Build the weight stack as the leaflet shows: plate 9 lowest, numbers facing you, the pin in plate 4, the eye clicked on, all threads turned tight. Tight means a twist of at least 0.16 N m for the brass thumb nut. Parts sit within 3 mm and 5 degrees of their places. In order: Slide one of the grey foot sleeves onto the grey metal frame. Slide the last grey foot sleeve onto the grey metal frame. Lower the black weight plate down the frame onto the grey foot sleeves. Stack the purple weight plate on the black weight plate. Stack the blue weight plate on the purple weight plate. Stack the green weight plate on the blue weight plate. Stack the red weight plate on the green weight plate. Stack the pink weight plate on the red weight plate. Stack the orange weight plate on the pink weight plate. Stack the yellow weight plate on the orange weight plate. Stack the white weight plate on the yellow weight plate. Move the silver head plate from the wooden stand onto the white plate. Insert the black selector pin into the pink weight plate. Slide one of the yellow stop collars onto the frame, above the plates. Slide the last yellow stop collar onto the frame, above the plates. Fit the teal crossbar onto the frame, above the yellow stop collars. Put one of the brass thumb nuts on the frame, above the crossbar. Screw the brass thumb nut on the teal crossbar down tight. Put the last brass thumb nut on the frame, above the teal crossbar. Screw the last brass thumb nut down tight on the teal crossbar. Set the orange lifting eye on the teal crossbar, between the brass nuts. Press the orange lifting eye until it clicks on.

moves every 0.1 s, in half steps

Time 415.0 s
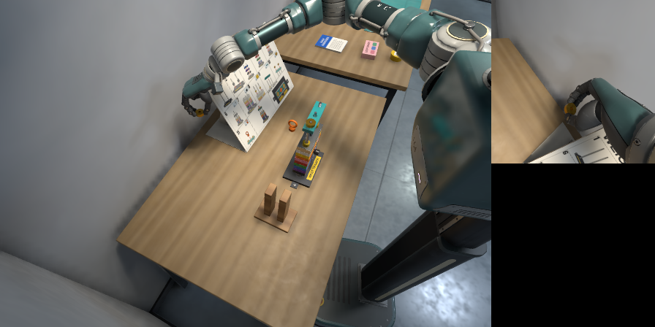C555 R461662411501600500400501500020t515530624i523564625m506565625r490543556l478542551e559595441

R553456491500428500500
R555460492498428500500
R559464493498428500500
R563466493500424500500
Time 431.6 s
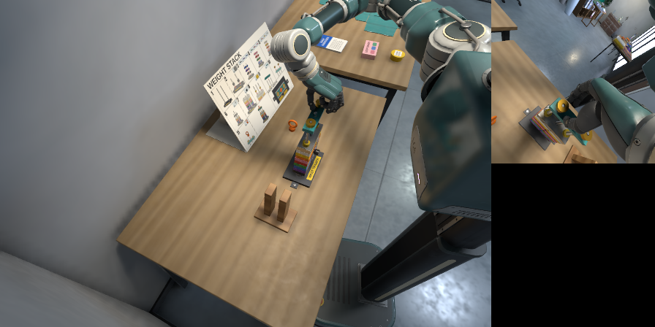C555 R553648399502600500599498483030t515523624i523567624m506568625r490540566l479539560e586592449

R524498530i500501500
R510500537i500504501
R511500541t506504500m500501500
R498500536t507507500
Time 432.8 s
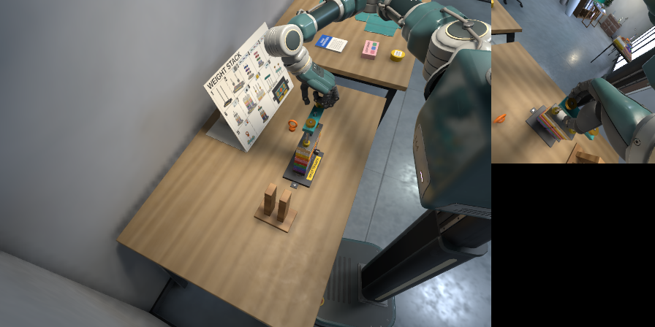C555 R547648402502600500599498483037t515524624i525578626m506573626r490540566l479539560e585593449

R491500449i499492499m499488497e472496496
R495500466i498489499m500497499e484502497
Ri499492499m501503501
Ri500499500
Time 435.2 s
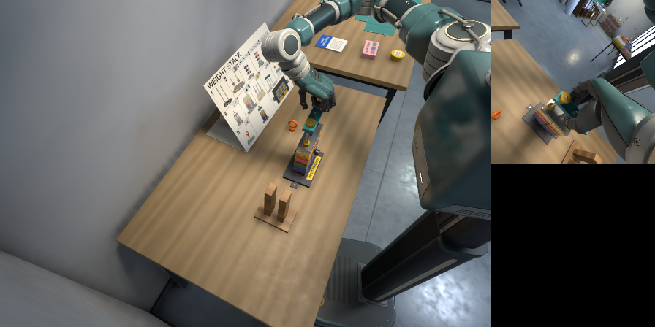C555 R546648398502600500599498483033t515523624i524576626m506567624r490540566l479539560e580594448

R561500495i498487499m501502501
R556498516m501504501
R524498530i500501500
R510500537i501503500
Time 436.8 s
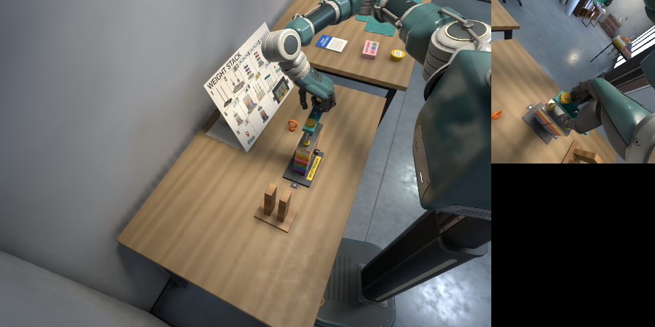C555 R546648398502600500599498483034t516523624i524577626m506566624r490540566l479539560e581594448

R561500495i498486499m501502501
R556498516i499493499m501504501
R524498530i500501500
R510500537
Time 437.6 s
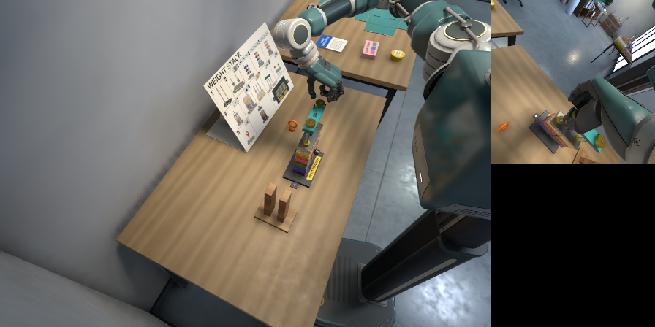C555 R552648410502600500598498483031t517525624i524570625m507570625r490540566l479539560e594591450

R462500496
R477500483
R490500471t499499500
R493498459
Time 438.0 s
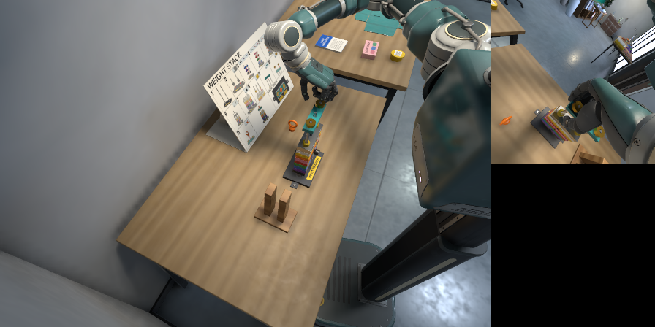C555 R548649408502600500599498483036t516523624i523570625m510578626r490540566l479539560e588592450

R494500454m497493499
R509500467m495488498
R525502489m497486497
R523502499i498494499m499491497
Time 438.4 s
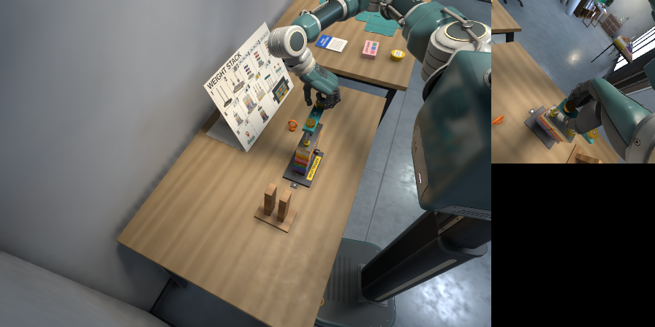C555 R550649403502600500599498483032t515523624i524571625m505567624r490540566l479539560e587592449

R514500503m500499500
R506500501i500499500m501504501
hold
Ri500501500
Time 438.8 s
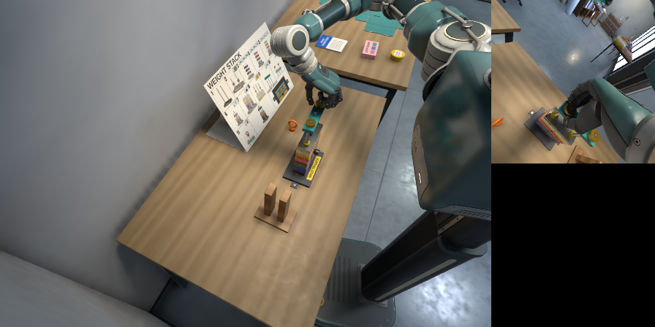C555 R551649403502600500599498483032t515523624i524570625m506570625r490540566l479539560e589592450

hold
hold
R504500499
hold
hold
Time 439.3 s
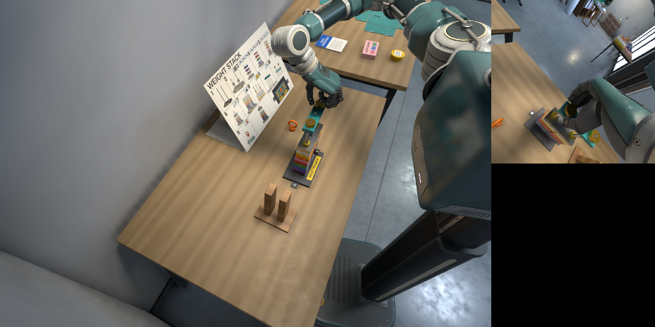C555 R551649404502600500598498483033t515523624i523571625m506570625r490540566l479539560e589592450

hold
Rt500502500i500499500m500498500
Rt500504500i500496500m500496500
Rt500504500
Rt500504500i500496500m500496500
Rt500504500i500496500m500496500
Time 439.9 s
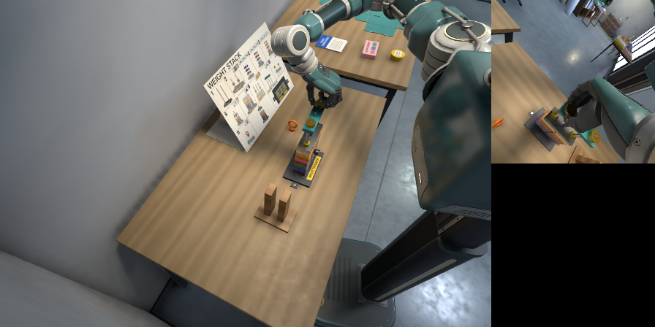C555 R551649404502600500598498483025t515526624i523566625m506566625r490540566l479539560e589592450

Rt500499500m500496500
Ri500496500m500501500
Ri500496500
Rt500506499i500499500m500497499
Rt501517496i499494498m500491497r500500498l500501498
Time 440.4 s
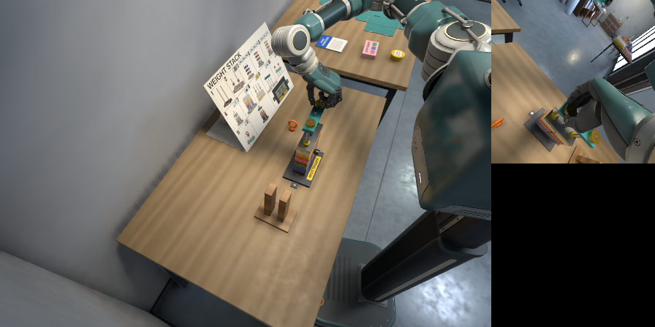C555 R552649404502600500598498483023t515526624i524563626m506565625r490540566l479539560e589592450

Rt501517495r500500497l501500497
Rt502519494i499492497m499490496r500500497l501500497
Rt502521493i498490496m499489495r500500497l501500497
Rt502523492i498489496m499488495r500500497
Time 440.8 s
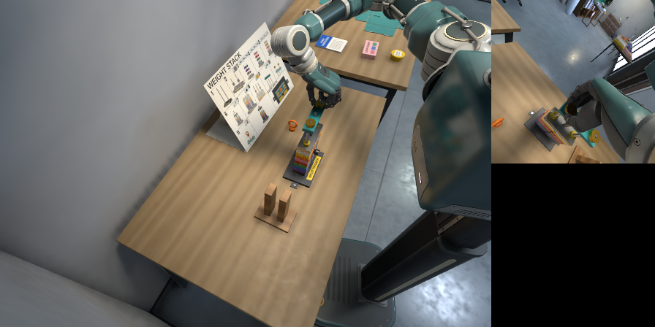C555 R551649404502600500599498483019t515529624i524562625m506564625r490540562l479539556e589592450

Rt502524492i498489496m500487495r500500497l500500498
Rt503525491i498488496r500500497l500500498
Rt503526491m500487495l500500498
Rt503527490r500501498l500501498
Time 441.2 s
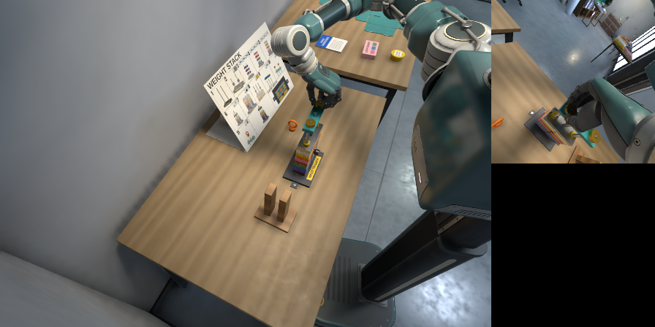C555 R551649404502600500599498483019t515529624i524562625m506563625r491540558l479540553e589592450

Ri498488496
Rt503528489i498487495m500486494r499501498l500501499
Rl500501499
Rt503529489m499485494r500501499
Rr500502499l500501499
hold
Rt511528489
Rt514528489
hold
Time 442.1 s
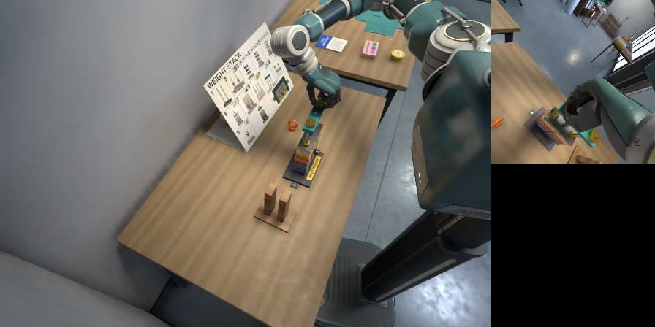C555 R551649403502600500599498483018t518529624i525561624m505562625r490543556l478542551e589592450

Rt512528489m501487494
Ri497487495m501488494
Ri497486495m500489495
Rt508528489
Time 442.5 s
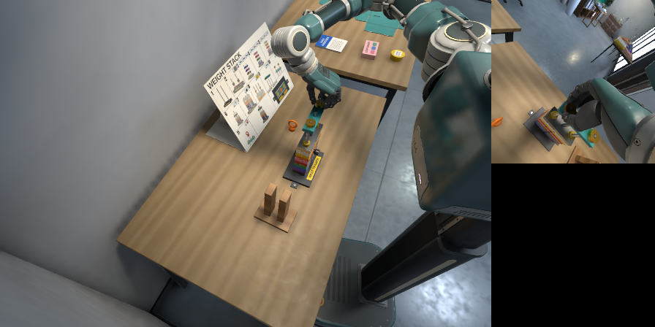C555 R551649403502600500599498484018t521529624i525562625m506561625r490543556l478542551e589592450

hold
hold
hold
R502498500502512500500
R500498498500522500500
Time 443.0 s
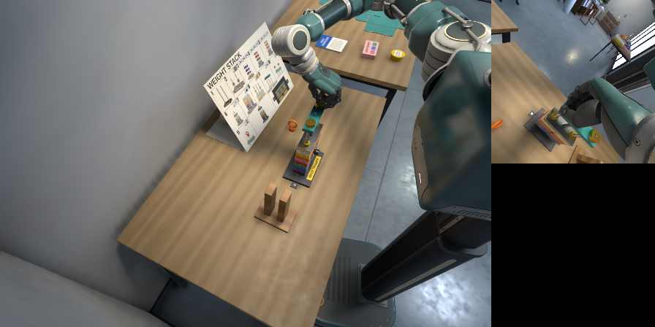C555 R552649403502600500598498478000t531547618i524558624m505559624r490543556l478542551e590592450

R498498498500524500500t500515494i498489496
R494498499502524502500t502504498m500492496
R494496499502524502500t502506496
R494496499500524502500t500506496
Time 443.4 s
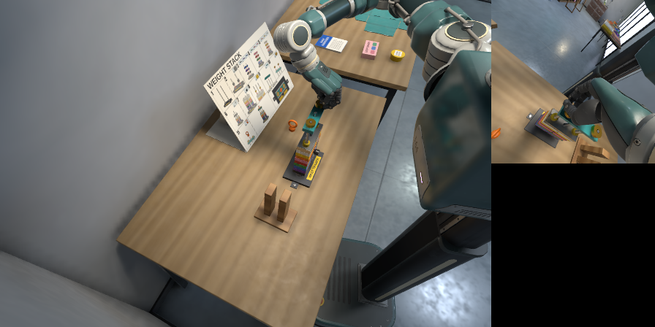C555 R553649403502600500593498462000t533552616i525556623m505559624r490543556l478542551e593591450

R494498499500516500500i497492497
hold
Ri498491496m500491496
R498500498500500500500i498491496
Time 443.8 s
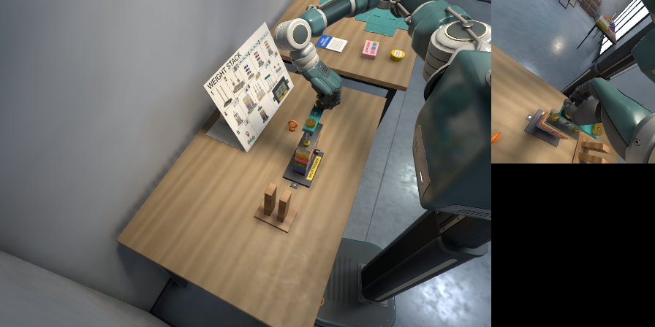C555 R553649403503600500591498458000t533553615i524556623m505559624r490543556l478542551e594591450

hold
hold
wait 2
Rt498482508i500507500m500507499
Rt499473508m501507499
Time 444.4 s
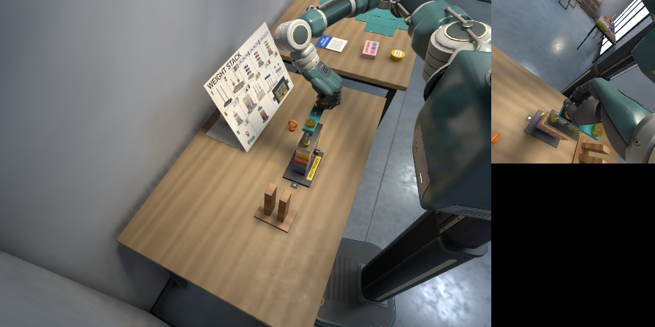C555 R553649403503600500591497458000t532550616i523557623m505559623r490543556l478542551e595591450

Rt499473507i499507500m501507499
Rt500472503i500507499m501507499
Rt500480501i501506499m500509500
Rt500491501i501509501m499508502
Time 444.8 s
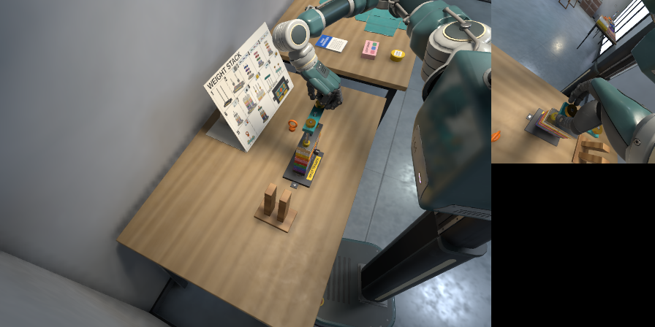C555 R552649403503600500591497458039t532515624i523567622m506569622r490543556l478542551e594591450

Rt500500501i499506502m499504502
Rt500503500i498502502m499501502
Ri498500502
Ri499500501m499499501
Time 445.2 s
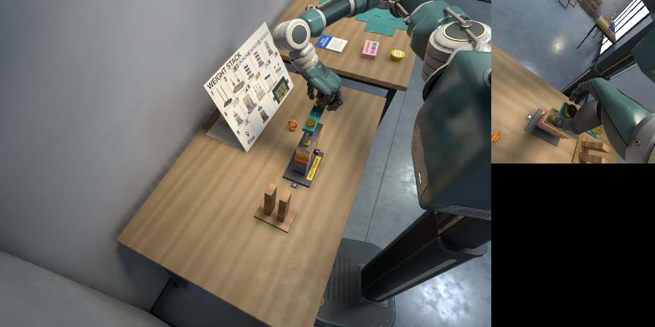C555 R552649403503600500591498458043t532515624i522572625m504573625r490543556l478542551e594591450

hold
hold
R501498496500492500500t483505500i502501500m502500500r500498510l501497509
R501498496500482500500
R499498496502472502500t488501500
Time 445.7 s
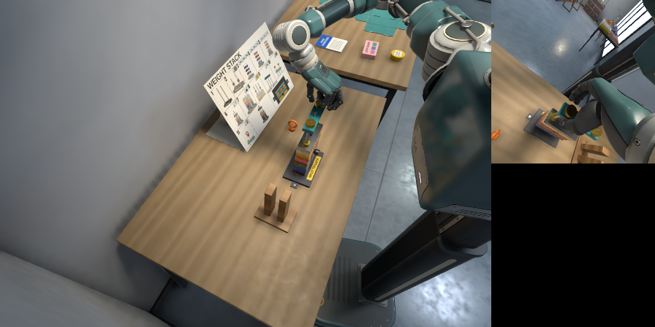C555 R552649403503600500593497464040t518518624i523573625m505573625r490540564l479539558e593592450

R497496495502468502500t498511499i500494500m501495499r500500501l500500501
R499496496500476502500t499502500i501500500m501500500r500500501l500501500
R500498498500484500500t500511498i500496499m500496499r500500499l500501499
R502500498500492500500t499497501i500503501m500503501r500500501l500500501
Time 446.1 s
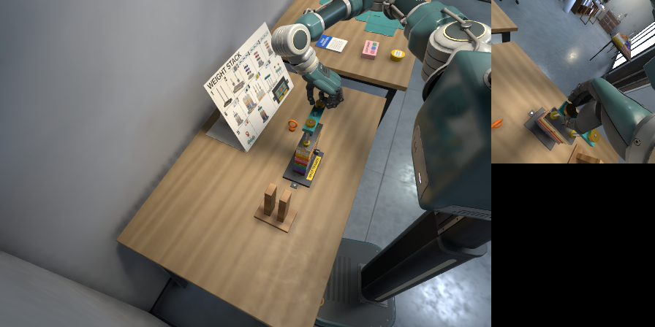C555 R551649403501600500598499482031t515525624i524570625m506570624r490541566l479539559e589592450

Ri500503501
Rt500494501
hold
R501498496t500504500i500496500m500497500
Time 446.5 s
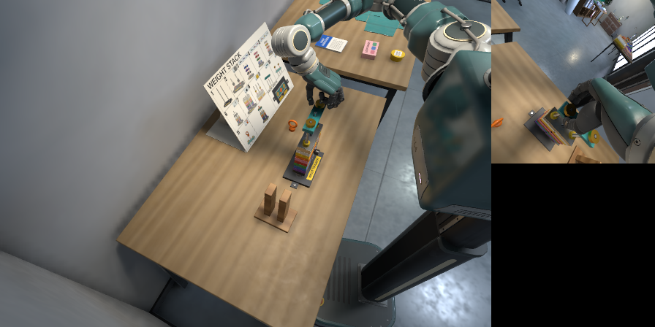C555 R552649403501600500598499483038t515520625i524573626m506573625r490541566l479539560e589592450

Rt500506500i500494500m500495500
Rt500506500i500494500m500495500
Rt500505500i500493500m500495500
Rt500505500i500494500m500495500
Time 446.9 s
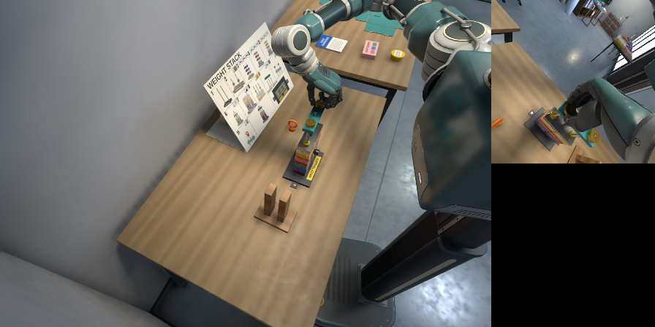C555 R551649403501600500598499483024t515527625i524565626m506566625r490541566l479539560e589592450

Rt500500499i500493500m500495500
Ri500498500m500495500
Rt500509498i499494498m500497499r500500499l500500499
R500500498t502524493i498488496m499492496r500500497l501500498
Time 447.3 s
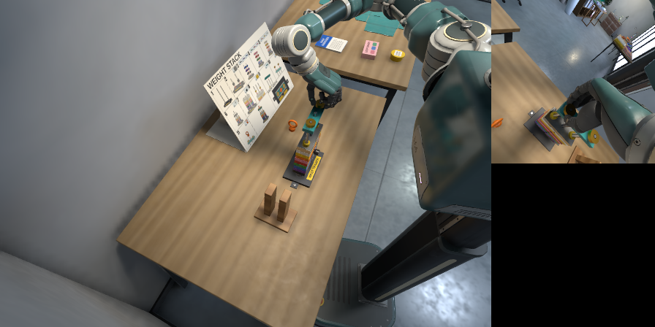C555 R552649403501600500598499482021t515527624i524562626m506563626r490541566l478539559e589592450

Rt504535486i497483493m499486492l501500497
Rt504533487m499486493r500500497
Ri497483493r500500497l501500497
Rr500500497
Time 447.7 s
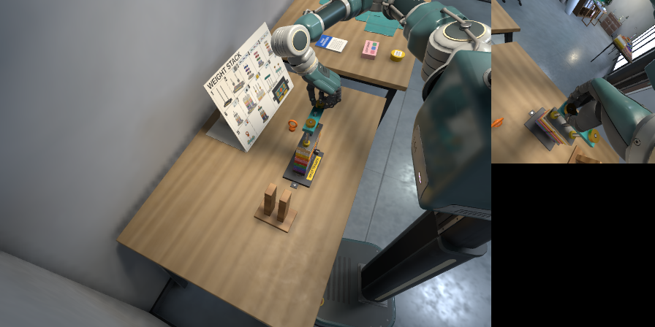C555 R551649403501600500598499483018t515529624i524562625m505562625r490540562l479539556e589592450

Rr500500497l500500498
Rr500500497l500500498
Rl501499499
hold
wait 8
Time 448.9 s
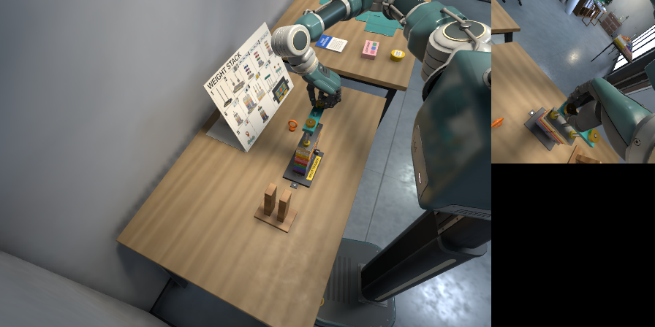C555 R551649403501600500598499483018t515529624i524562625m505562625r490540559l480538554e589592450

R503498497500510500500
R503498497500520500500
R503498497500522500500
R503498497500522500500
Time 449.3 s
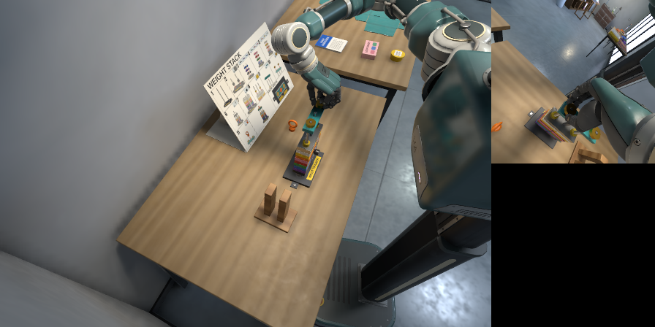C555 R551649403501600500596499472018t513529624i524561625m505562625r490540559l480538554e591592450

R501498494500524500500
R501498494500524500500
R501498494500524500500
R501498494500524500500
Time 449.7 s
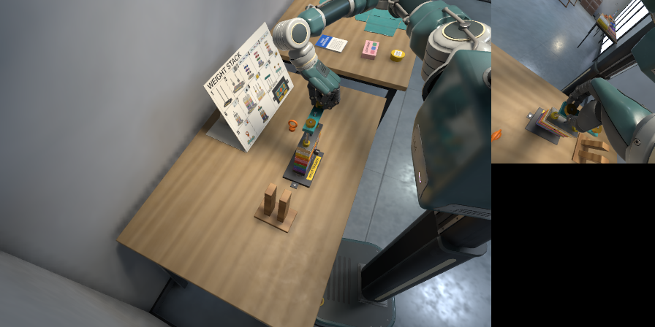C555 R551649403502600500590499456017t510530624i525561625m505562625r490540559l480538554e595591450

R501498496500524502500
R501498496500522502500
R501498496500514500500
R501498496500506500500
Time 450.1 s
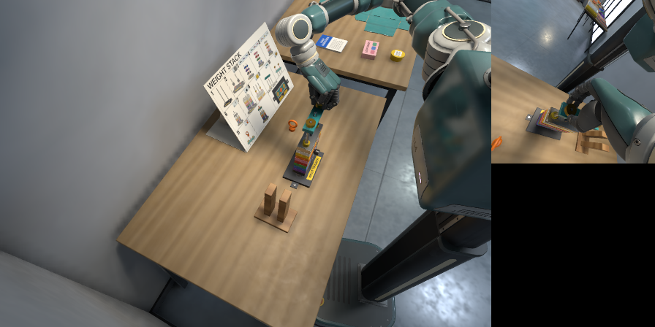C555 R552649403502600500582499443017t508530623i524561625m505562625r490540559l480538554e598591450

hold
hold
Rt519530488l500500501
hold
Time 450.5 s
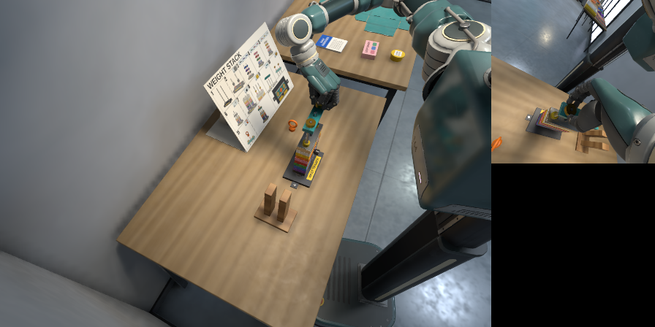C555 R551649403501600500582499443017t510530624i524561625m505562624r490540559l479538554e598591450

hold
hold
Ri496483493
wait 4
Rt504488500i500507499m501508499
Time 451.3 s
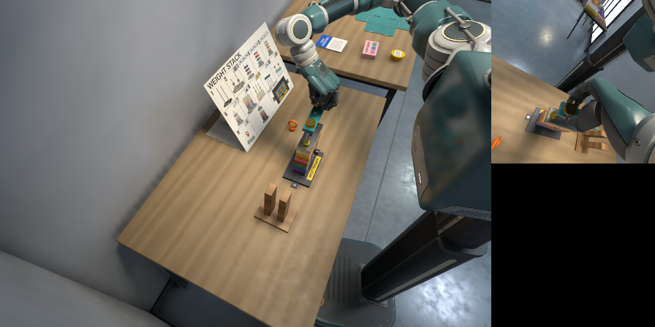C555 R551649403501600500583499444017t512529624i524562625m505561624r490540559l479538554e598591450

Rt506481499
Rt508482499i500507499m501507498
Rt501489499i500510500m500510500
Rt497503501i499505501m499505502
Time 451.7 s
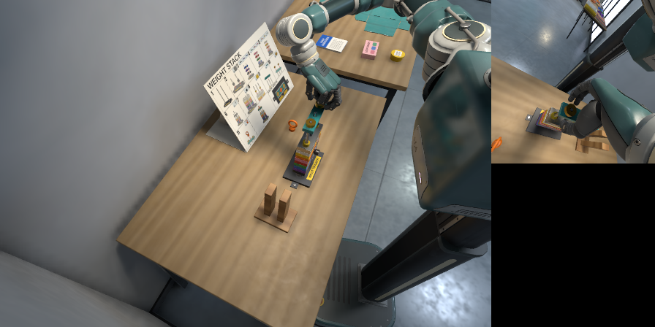C555 R552649403501600500582499443045t519511623i524571624m506571622r490540559l479538554e598591450

Rt496508501i498502501m498502502
Rt498509501m498499502
hold
hold
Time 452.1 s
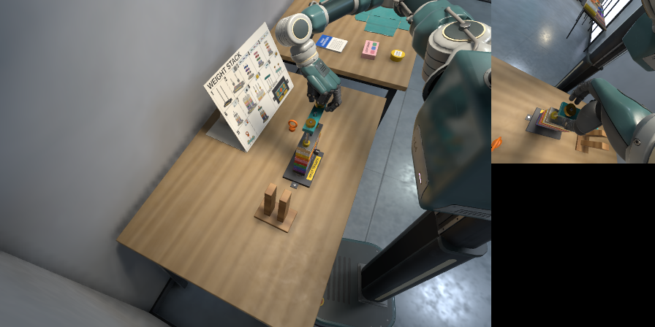C555 R551649403501600500582499443038t515520624i522573625m504573625r490540559l479538554e598591450

hold
hold
R501484496t499498500i502502500m502502500r500500504l500500503
R500466498
R497448512500502500500
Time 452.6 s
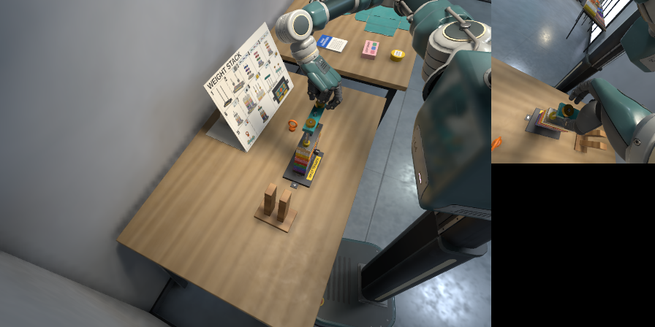C555 R551645403501600500582499443040t515519624i523574625m506574625r491540562l479538557e598590450

R493438531500510500500t500499500r500500502l500500502
R481452567500530500500r500500502
R470478600500550500500l500501501
R467524610502568500500r500500502l500501501
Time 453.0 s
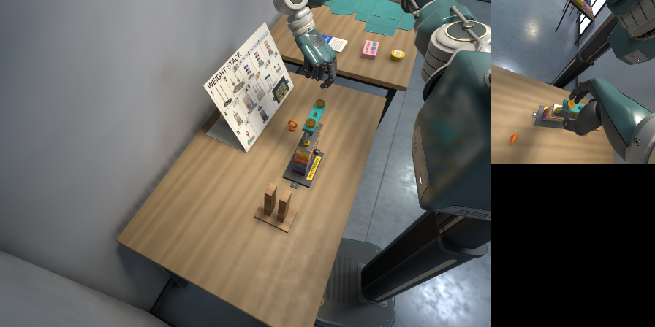C555 R547636417501600499568499427041t515519624i524575625m506575625r491540564l479538559e604588450

R470568598502578500500
R477602575502582500500
R484622552502584500500
R493632533502584500500
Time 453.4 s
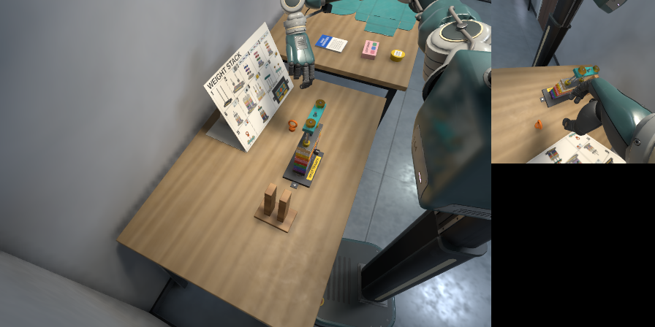C555 R541656435502600499514499401042t515519624i524575625m506575625r491540566l479539559e610588449

R496634520502582500500
R498628508502574502500
R502616502502562502500
R504596499502540500500
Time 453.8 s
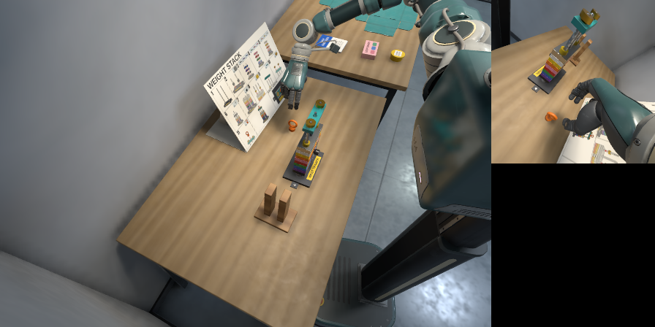C555 R540683438502600499460499408042t515519624i524575625m506575625r491540566l479539559e612589449

R503574495502522500500
R501550494502510502500
R501530496
R503514497
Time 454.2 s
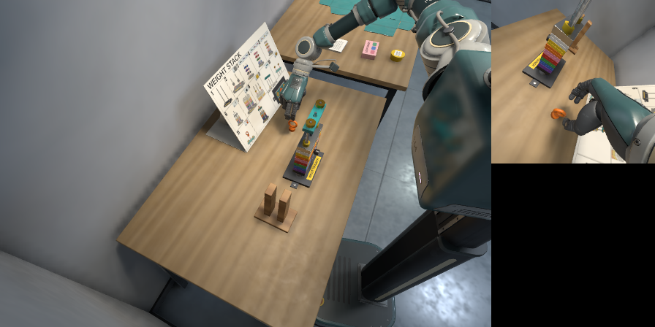C555 R541695438501600499451500413042t515519624i524575625m506575625r491540566l479539559e608592449

hold
hold
hold
hold
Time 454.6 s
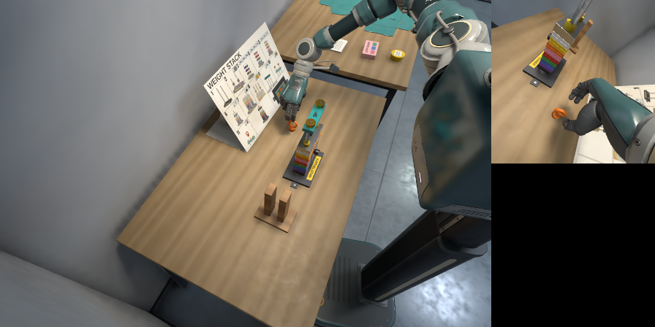C555 R541695438501600499451500413042t515519624i524575625m506575625r491540566l479539559e608593449

R501512496
R501528496
R501546496500498500500
R500558498
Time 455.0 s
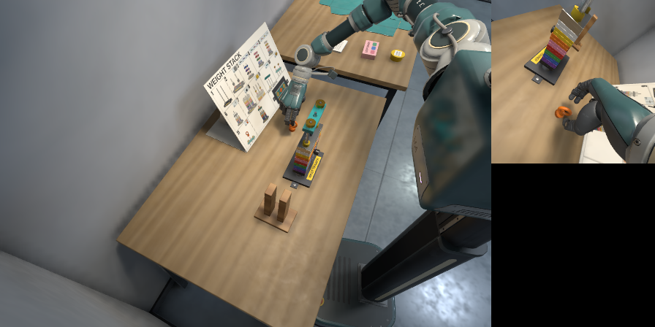C555 R541703438501600499452500412042t515519624i524575625m506575625r491540566l479539559e605596449

R501560496
R503552497
R502538498
R500522498
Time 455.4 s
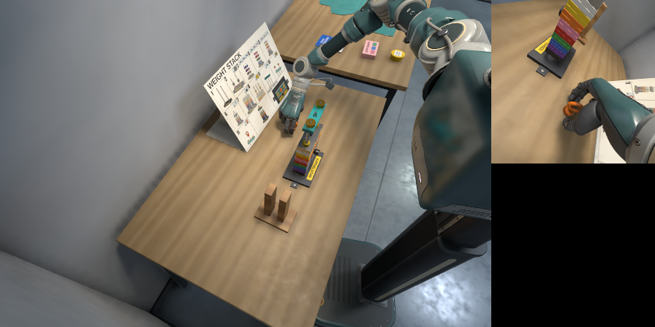C555 R541714438501600499452500412042t515519624i524575625m506575625r491540566l479539559e600602449

R500508498
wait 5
R500498498
hold
hold
Rt500505500i500496500m500495500
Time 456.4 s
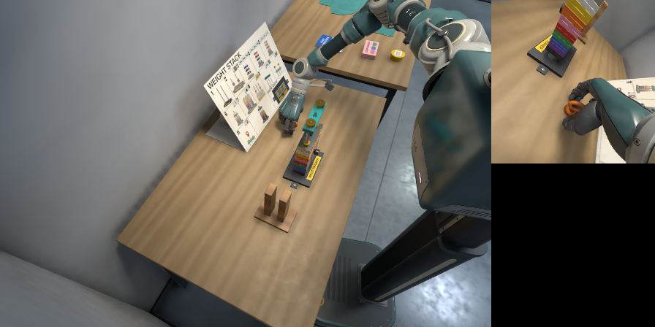C555 R541714438501600499452500412041t515519624i524575625m506575625r491540566l479539559e599603449

hold
Rt500505500i500496500m500495500
Rt500504500i500496500m500495500
Rt500504500i500496500m500495500
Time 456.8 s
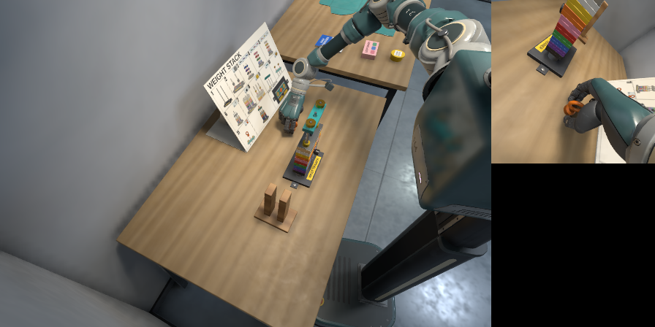C555 R541714438501600499452500412029t515525624i524569625m506567625r491540566l479539559e599603449

Rt500504500i500496500m500495500
Rt500504500i500496500m500495500
Rt500504500i500496500m500495500
Rt500499500i500496501m500499500
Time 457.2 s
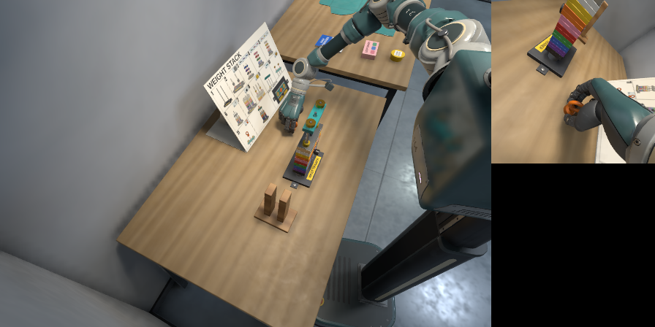C555 R541714438501600499452500412021t515528625i524564625m506563626r491540566l479539559e599603449

Ri500496500
Ri500494500
Rt500503499i500498499m500498499
Rt501509498i499497499m500496498r499500499l500500499
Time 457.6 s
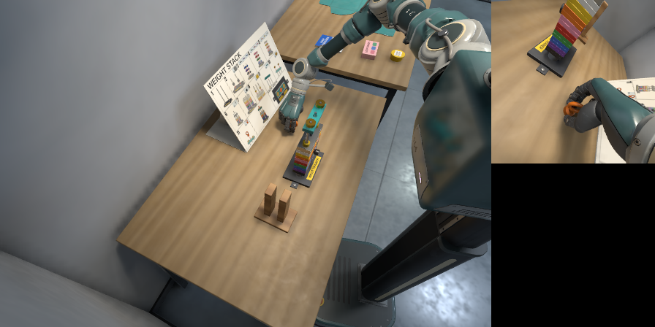C555 R541714438501600499452500412021t515526624i524561626m506562625r491540566l479539559e599603449

Rt501514497i499496498m500494498r500500497l501500497
Rt501512497r500500497
Rr500500497l501501497
Ri499495499r500500497
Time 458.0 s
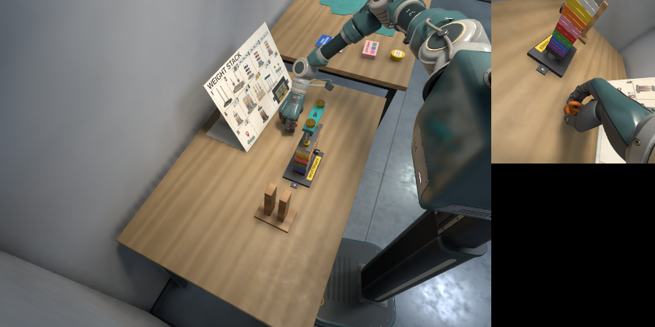C555 R541714438501600499452500412019t515528624i524562625m506562625r490540562l479540556e599603449

Rt501510498r500500497l500500498
Rr500500497l500500498
R500490498
R500474498r500501498l500501498
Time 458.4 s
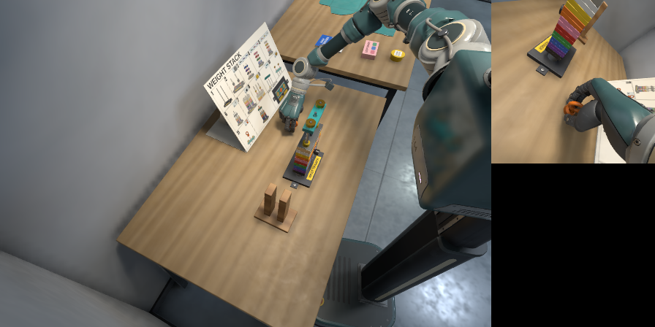C555 R541713438501600499452500412019t515528624i524562626m506562625r490540559l479540553e599603449

R500448498500496498500
R502418498500492498500
R501390496500480500500r499501499l500501499
R501372494500460500500
